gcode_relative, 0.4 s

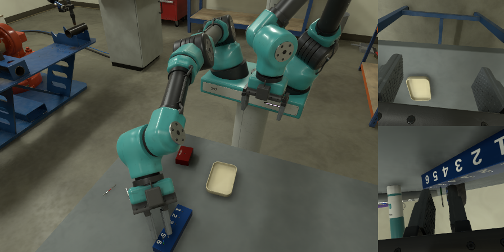R 929 58 45, 49 56 -67, -76 65 0, 20. L 511 142 138, 0 0 -100, 0 100 0, 94. Camera 1166 261 574, -69 -38 -62, -48 88 0

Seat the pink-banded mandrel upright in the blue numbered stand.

T1 G91 G1 X-5.6 Y-6.3 Z7.1 A-1.1 B-0.1 C0.5 S23.7
